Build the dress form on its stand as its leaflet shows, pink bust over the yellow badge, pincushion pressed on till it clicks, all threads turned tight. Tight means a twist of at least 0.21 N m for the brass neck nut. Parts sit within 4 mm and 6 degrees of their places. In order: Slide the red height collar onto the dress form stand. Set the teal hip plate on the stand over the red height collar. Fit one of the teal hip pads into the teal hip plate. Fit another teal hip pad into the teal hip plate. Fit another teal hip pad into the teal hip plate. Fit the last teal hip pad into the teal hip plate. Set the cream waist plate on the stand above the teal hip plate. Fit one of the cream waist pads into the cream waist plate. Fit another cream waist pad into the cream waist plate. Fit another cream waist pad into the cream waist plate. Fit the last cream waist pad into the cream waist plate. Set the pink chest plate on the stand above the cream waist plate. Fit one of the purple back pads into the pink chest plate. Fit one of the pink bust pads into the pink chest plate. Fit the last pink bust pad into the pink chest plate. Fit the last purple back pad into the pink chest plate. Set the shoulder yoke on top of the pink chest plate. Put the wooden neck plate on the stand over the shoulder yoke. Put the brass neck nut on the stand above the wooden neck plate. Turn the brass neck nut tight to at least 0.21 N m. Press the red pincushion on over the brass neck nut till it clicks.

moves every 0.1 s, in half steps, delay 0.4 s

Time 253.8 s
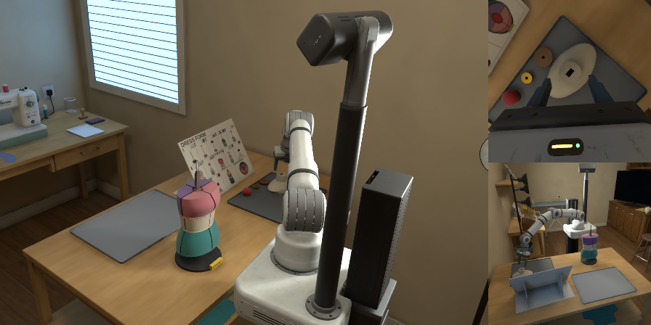C524 R554713707494594535599500516065e551622602

R498524508
R497540514
R496548516
R496548516
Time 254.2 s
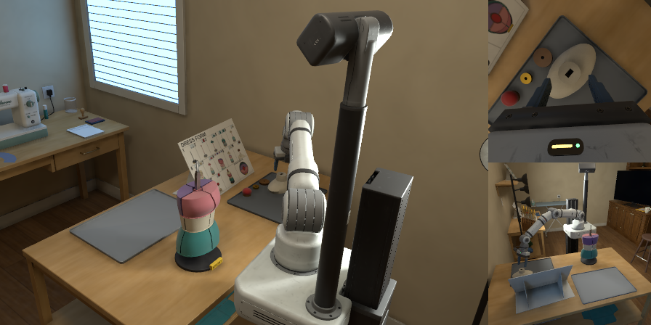C524 R554713707495594535599500517065e551622602

R499542514
R499528512
R499512506
hold
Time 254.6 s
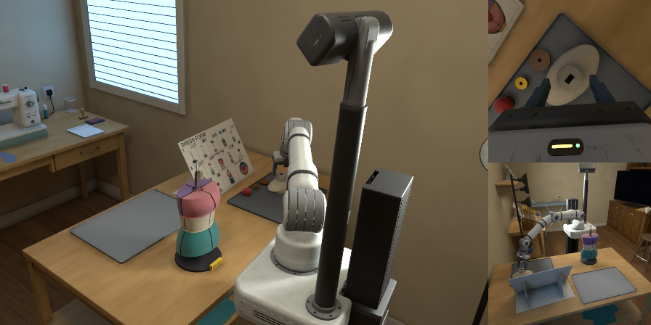C524 R554721710495594535599500517069e551630603

hold
hold
R500500500500500500493
hold
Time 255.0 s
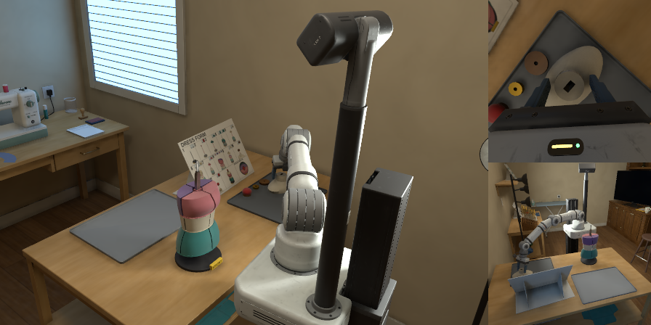C524 R554726712495594535599500517069e551638605

hold
R502500500500500500493
hold
R500500500500500500493
hold
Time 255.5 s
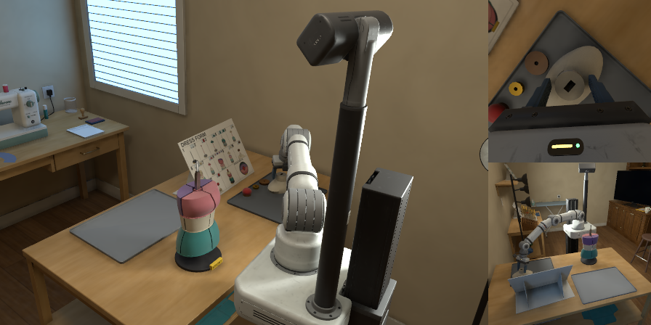C524 R553726712495594535599500517062e551638605

R500500500500500500493
hold
hold
hold
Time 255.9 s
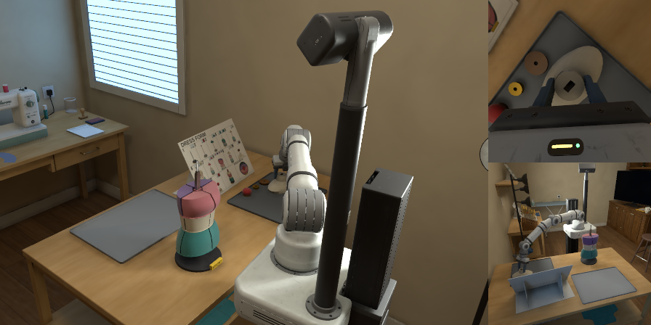C524 R554726712495594535599500517051e551638605

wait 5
R500496500
R500478500
R496452499
R481420491498502500500
R463398483
R447384471498504500500
